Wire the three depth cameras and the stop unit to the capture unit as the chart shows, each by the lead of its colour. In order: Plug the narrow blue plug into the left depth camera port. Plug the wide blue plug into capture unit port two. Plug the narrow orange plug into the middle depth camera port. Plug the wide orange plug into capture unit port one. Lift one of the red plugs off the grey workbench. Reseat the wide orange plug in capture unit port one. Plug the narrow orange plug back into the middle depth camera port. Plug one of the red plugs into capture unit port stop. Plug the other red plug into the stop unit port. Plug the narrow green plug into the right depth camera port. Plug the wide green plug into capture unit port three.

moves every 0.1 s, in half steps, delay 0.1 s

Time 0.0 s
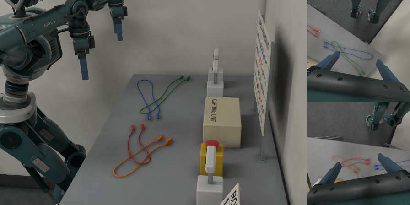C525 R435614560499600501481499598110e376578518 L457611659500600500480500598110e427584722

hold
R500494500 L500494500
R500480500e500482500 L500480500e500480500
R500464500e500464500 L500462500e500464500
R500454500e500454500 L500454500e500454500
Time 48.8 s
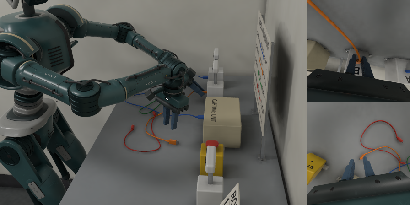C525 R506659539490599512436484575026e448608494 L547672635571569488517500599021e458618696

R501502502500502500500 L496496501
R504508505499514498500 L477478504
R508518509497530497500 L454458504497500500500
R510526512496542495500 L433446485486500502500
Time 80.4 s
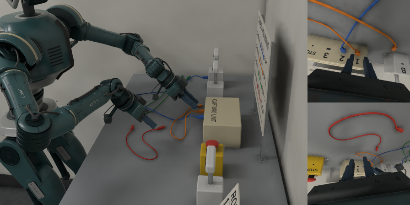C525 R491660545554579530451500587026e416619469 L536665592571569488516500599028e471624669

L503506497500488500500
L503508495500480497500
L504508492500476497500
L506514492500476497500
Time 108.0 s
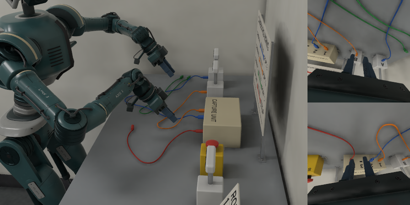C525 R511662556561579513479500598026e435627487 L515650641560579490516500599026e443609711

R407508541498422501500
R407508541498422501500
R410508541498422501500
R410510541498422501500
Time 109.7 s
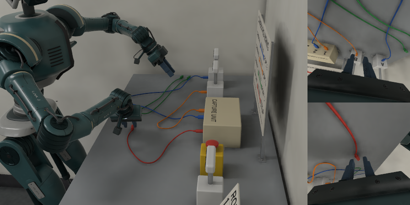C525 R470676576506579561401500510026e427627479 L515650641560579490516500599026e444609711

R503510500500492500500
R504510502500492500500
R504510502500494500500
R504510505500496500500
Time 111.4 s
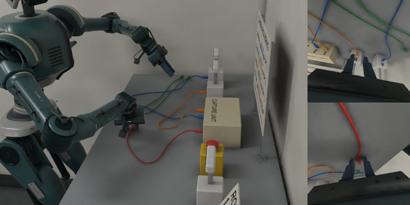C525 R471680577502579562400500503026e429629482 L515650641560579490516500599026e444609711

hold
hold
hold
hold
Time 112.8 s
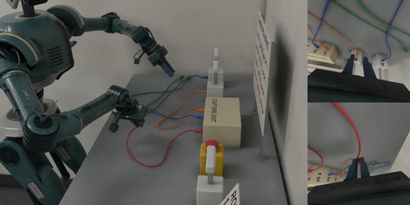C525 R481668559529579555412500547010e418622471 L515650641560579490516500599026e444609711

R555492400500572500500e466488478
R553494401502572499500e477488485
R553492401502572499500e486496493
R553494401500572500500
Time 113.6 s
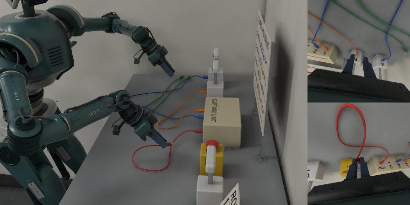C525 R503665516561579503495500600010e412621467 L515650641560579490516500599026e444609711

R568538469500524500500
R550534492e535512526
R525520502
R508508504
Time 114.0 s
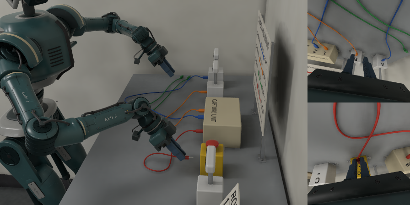C525 R516672508560579490517500599010e420625474 L515650641560579490516500599026e444609711

hold
R501500502500500500500
hold
R503498497
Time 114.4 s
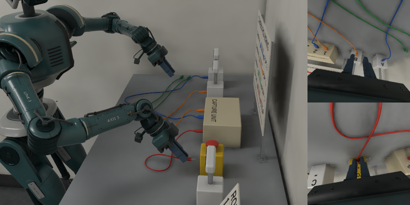C525 R517673508561579490516500599010e421625474 L515650641560579490516500599026e444609711

R504496492
R505494491
R505494491
R505494491
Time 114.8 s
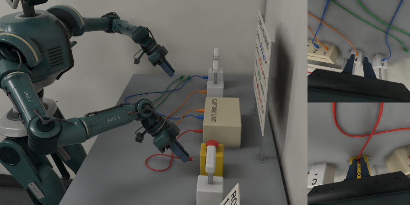C525 R518672507561579490516500599010e421625474 L515650641560579490516500599026e444609711

R507494489499502498500
R508496494
R512500498500500500500
R513500500
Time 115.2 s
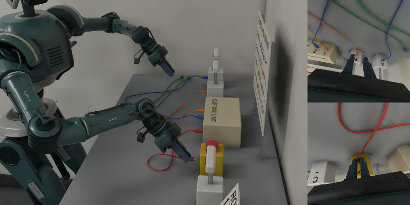C525 R519671505561579489517500599010e422624474 L515650641560579490516500599026e444609711

R512500498
R512500498
R513500497
R514500498
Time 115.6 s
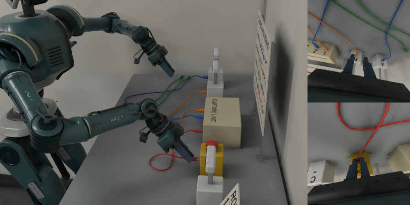C525 R522671505561579490517500599010e423624475 L515650641560579490516500599026e444609711

R514500498
R516500497
R519502497
R520502496
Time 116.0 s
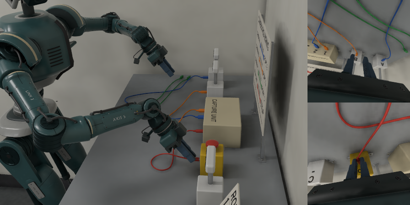C525 R523671505560579490517500599010e424624476 L514650641560579490516500599026e444609711

R520502496
R523500496
R527500495
R503502500500500497500
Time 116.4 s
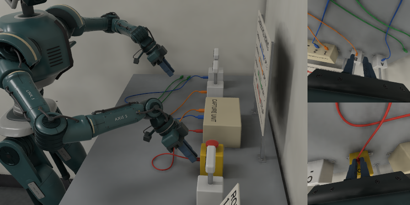C525 R524671505559580490517500599010e426624477 L514650641561579490516500599026e444609711

R502502499
hold
hold
hold
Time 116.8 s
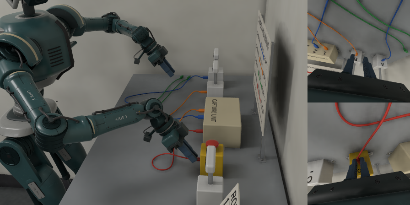C525 R524671505560580490517500599011e425625477 L515650641560579490516500599026e444609711

hold
R500500500497500497500
R497500500
R496500501
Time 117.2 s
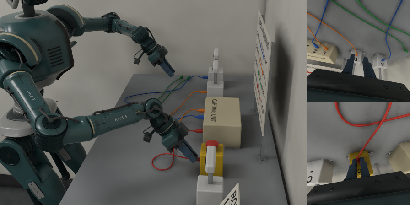C525 R524671505560579489517500598011e425625477 L515650641560579490516500599026e444609711

hold
hold
R500500500
hold
hold
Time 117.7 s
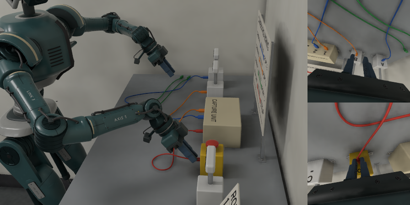C525 R524671505561579489517500599011e425625477 L515650641560579490516500599026e444609711

hold
R499500498500500500514
R499500498500500500511
R498500501
hold
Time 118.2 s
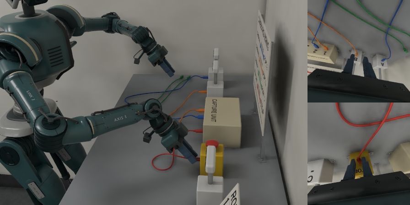C525 R524671504561579489517500598023e425625477 L515650641560579490516500599026e444609711

R494494502 L503502513500494503500
R480478504 L509508545500476510500
R464460507504500499500 L517516580502460514500
R455450514509500498500 L523520603501448520500
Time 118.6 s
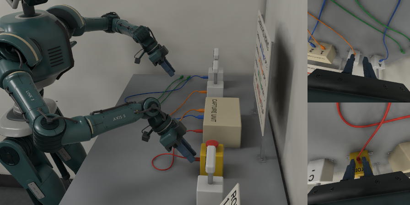C525 R522670505561579489517500599022e424624475 L515651645558581494509501600026e443609712

R451452528515500496504 L525524615498440523500
R449462545526500491500 L526522616495438522500
R449472558537500488500 L525524617494440524500
R451478564543500485500 L523522616492442522500
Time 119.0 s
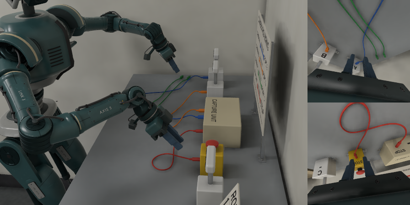C525 R512660511564577498517489598026e416622470 L521655667543589514468501595026e442608712

R452480568545500486500 L525520615490442519500e511498494
R452480568545502486500 L525522612487442519500e515498490
R452480568545502486500 L523528606487444516500
R452480568545502486500e457512492 L521544597486450511500
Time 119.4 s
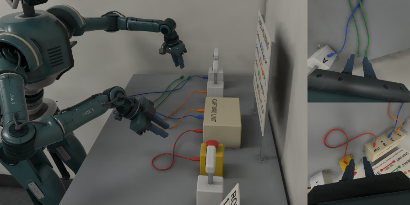C525 R503656523571568517515461591026e406624466 L525659688524595520436500577026e445608711

R456482563542502488500 L516558575489462509500
R466484549534502490500 L508562540495480504500
R478490534523502494500 L502550512
R488496517 L500528500
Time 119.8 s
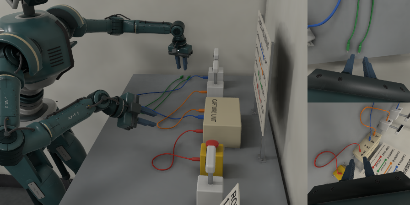C525 R494651538578552535512433573026e398627466 L529671707509598516414500552026e449612707

R497498505503500497500
hold
hold
L500502500
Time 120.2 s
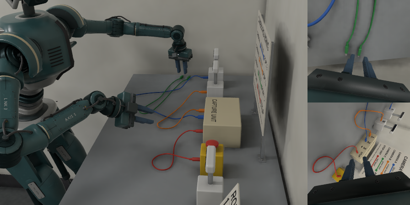C525 R492651540579548537511429569026e396629466 L529674707510598516415500552026e449613706

L501506502500498500500
L501510502
L501512502500498500500
L501512502500498500500
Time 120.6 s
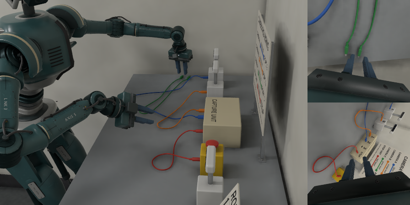C525 R492651540579549537511429569026e397629466 L529676707510598516414500551026e449614706

L501512502500498500500
L501512502500498500500
L501512502500498500500
L501512502500498500500
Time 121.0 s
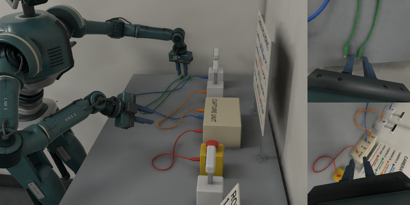C525 R492651540579549537511429570026e397629466 L529678707509598516413500550026e450615705

L501510502500498500500
L501510504
L502510506
L502510506
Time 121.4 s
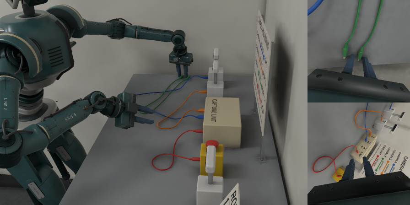C525 R492651540579549537511429570026e397629466 L530681708509598517413500549026e450616704

L500500500
hold
hold
hold
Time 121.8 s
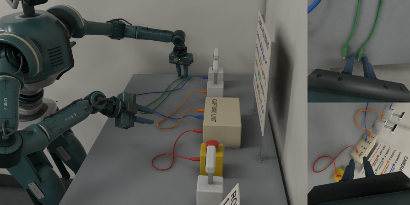C525 R492651540579549537511429570026e397629466 L530681708509598516413500549026e450616704

hold
hold
L502500499500500500474
hold
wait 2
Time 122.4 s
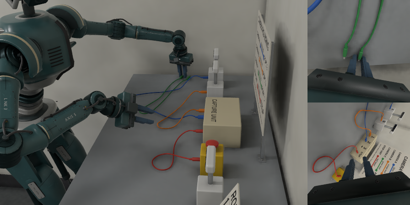C525 R492651540579549537511429570026e397629466 L530681708509598516413500549010e451616704

hold
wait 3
R500502503 L500466500
R501504504 L500434490499502498500
R501504507 L493432451496510493500
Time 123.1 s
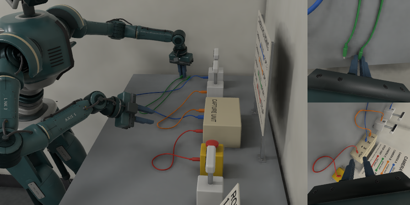C525 R492651540579549537511429570026e397629466 L530680708509598516413500549008e450615705

R502506509 L484454409494520489500
R502506509 L479476384490526488500
R502506509 L479490377487528487500
R502506509 L478498373486530486500
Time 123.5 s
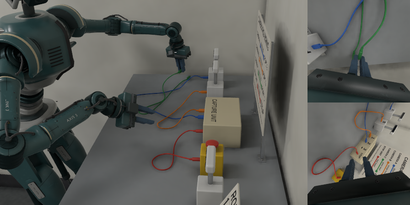C525 R493652541579549537511429570026e398631468 L527668692518598511420508559008e446612709

R502506509 L479498372486530486500e496506501
R502506509 L479498372485530489500e506504495
R502506509 L479496372485530489500
R504506507 L478496370483530488500
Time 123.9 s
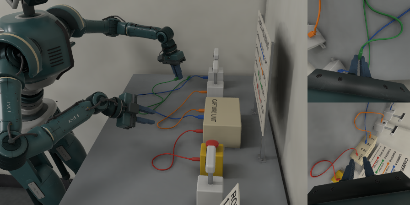C525 R493653543579549537511429570026e399633469 L523667666528596497435521573008e445613709

R504506507 L478496370483530488500
R502506509 L479496372482530491500
R500506510 L478496373482530491500
R502506509 L478496373482530491500
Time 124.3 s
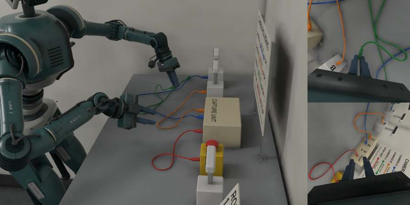C525 R494655545579549537511429570026e400635470 L518666639533592480455535582008e449618705

R502506509 L478496373482528494500e532526458
R502506509 L478496370481528495500
R502506509 L479496372481530495500
R502504509 L478496373481530495500
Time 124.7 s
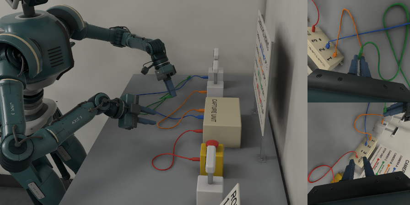C525 R494656547579549537511429570026e401637472 L514665612532587461474547584008e455624696

R502504509 L478496373481530495500
R501506507 L478496373482530497500
R502506509 L478496373480530498500e531520425
R502506509 L481494373480528501500
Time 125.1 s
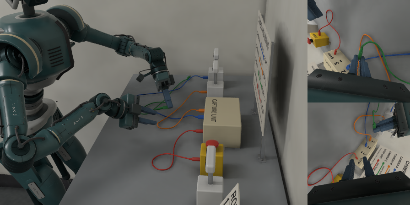C525 R494657549579549537511429570026e402639473 L509665585523579444494559581008e462631682

R502506509 L480496379482528500500
R502504506498502501500 L482496400484522500500
R501502504 L488496429488516502500
R500500503500500500500 L495498463
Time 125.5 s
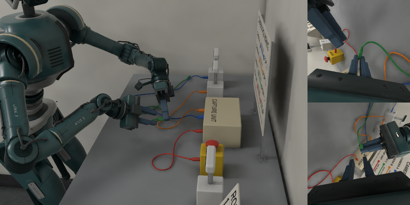C525 R495658550579549536512429570026e403640475 L505664560510571431509569572008e466635665

L500500487497504500500
R500500500 L500500500
hold
hold
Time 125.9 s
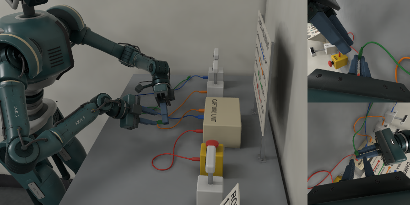C525 R495658551579549536512429570026e403641475 L504664555507569428512571569008e467635661

R505514509
R511528519
R513532525
R512526521
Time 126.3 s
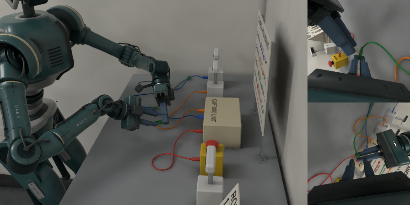C525 R496661553579549536512429570026e404643477 L504664555507569428512571570008e467635662

R508518516
R505512512
R502506506
hold
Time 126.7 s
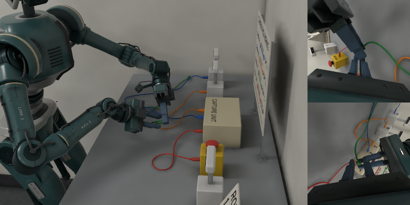C525 R498666556579549536512429570026e405647481 L504664555507569428512571570008e467635662

hold
R500500500500500500474
hold
hold
hold
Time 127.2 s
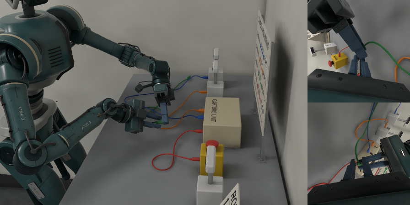C525 R498666556579549536512429570016e405647481 L504664555507569428512571570008e467635662

hold
hold
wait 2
L500500500500500500515
L500500500500500500512
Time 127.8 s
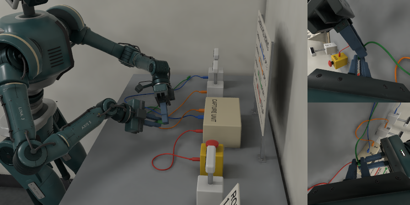C525 R498666556579549536512429570012e405647481 L504664555507569428512571570009e467635662

hold
hold
L502490509
L505474527
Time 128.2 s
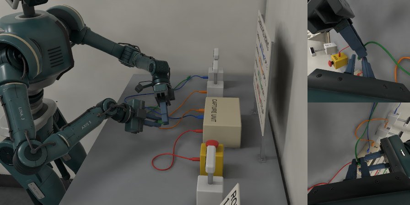C525 R498666556579549536512429570012e405647481 L504664555507569428512571570020e467635662

R500500482496500501500e499482483 L505458543
R499500446488500502500 L497452549
R498500410481500503500 L492446559501498502506
R498504388477500504500 L491442570503496500500
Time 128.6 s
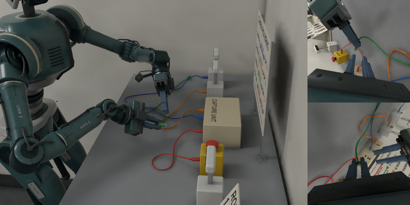C525 R498666549579552534513433573012e404643478 L504655564507569428512571570020e467632668

R499504376473500505500 L498450585508486501500
R498504372473500505500 L508472597517472502500
R498502372473500505500 L518492607522460505500e481462565
R498504372473500505500 L525508612528454508500e482464557
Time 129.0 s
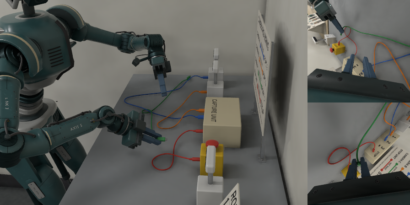C525 R497666523577559523514449585012e397629466 L504646583517575436501565576026e464626682

R498502372473500505500 L528516612530450511500e485470544
R499502371473502505500 L529518611527448514500e487474534
R498502372471502506500 L529518611527448517500
R498502372471500506500 L528518612525448518500
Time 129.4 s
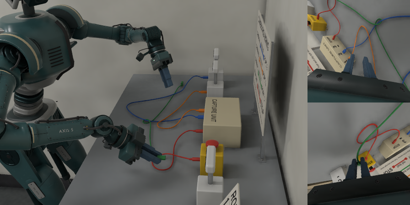C525 R497666500575565512515464592012e390615460 L509649604528586457471550582026e461620692

R498502372473500505500 L528518612522446521500
R498504372473500505500 L529518611519446523500
R503506375473500505500 L528516606516448526500
R513510380471500506500 L527516608515448527500
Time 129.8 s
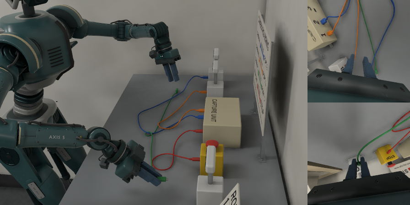C525 R496666473573568499516484597012e386608458 L515652627526595483435530570026e458616696

R534520425477502504500 L527516605513448528500e501484504
R561536501486502502500 L526516603510450528500
R571540551e570552522 L524514592506456523500
R560532557 L518512571503464519500
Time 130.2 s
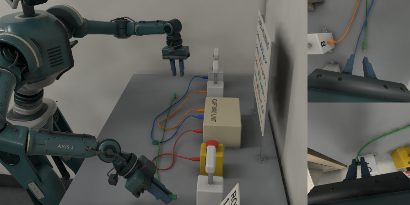C525 R504672460571570488517500599012e392613459 L521656652507600499408507538026e458613697

R538518539 L510506544502478512500
L504502517
R502502506 L501500504
R498500501500498500500 L500500500502500499500
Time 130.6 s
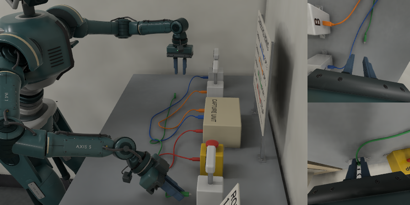C525 R511676466571570487517500598012e401619463 L523657659500600500403500525026e459613697

hold
hold
hold
R502498499
R503496495
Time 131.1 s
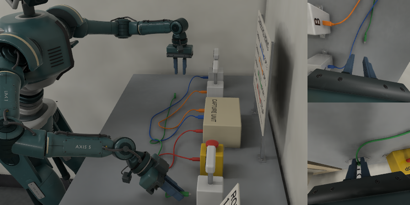C525 R511676466571570488516500599012e401619463 L523657660500600500403500525026e459613697

R505494493
R504492492
R505492491
R505492491
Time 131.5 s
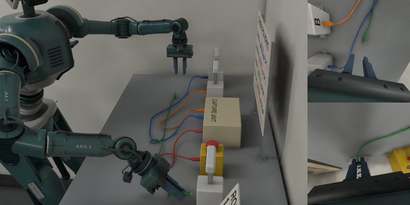C525 R512674465571570488516500599012e401618463 L523657659500600500403500525026e459613697

R504494492
R505496493
R509498495
R512498498
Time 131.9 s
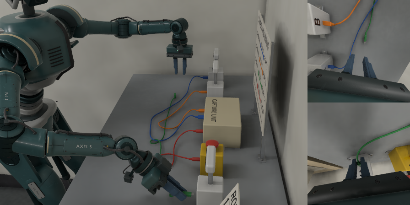C525 R513673463571570488517500599012e402618463 L523657659500600500403500525026e459613697

R513500500
R513500500
R512500498
R513500497
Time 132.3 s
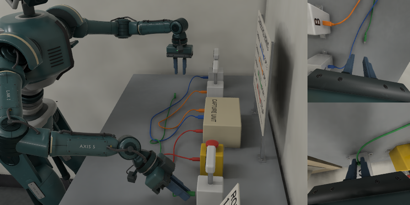C525 R515673463571569488516500599012e404619464 L523657660500600500403500525026e459613697

R516500497
R517500496
R522502495
R522502495
